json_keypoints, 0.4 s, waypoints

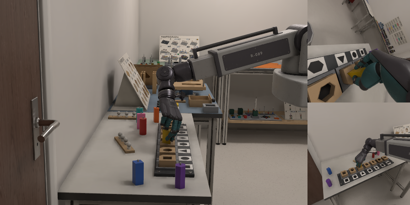R 558 179 67, 26 11 -96, -47 88 -3, 15, tips 16 31 121, 24 63 123, 6 61 123, -8 28 64, -17 31 57. Base. Camera 569 1588 504, 3 -98 -22, -100 -3 2
{"arm": {"points": [527.7, 165.6, 181.9, 566.7, 163.0, 67.1, 550.0, 194.1, 66.1], "thumb": [15.6, 31.4, 121.3], "index": [24.3, 62.8, 122.6], "middle": [6.4, 60.7, 122.7], "ring": [-8.3, 28.5, 64.3], "little": [-17.4, 30.9, 56.8]}, "base": [0.0, 0.0, 0.000]}

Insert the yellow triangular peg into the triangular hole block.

{"arm": {"points": [527.5, 165.1, 178.9, 563.0, 169.1, 63.9, 553.4, 186.9, 63.4], "thumb": [16.5, 40.5, 119.2], "index": [23.3, 56.8, 121.6], "middle": [6.3, 55.6, 120.6], "ring": [-7.7, 29.1, 63.6], "little": [-16.5, 31.2, 57.7]}}
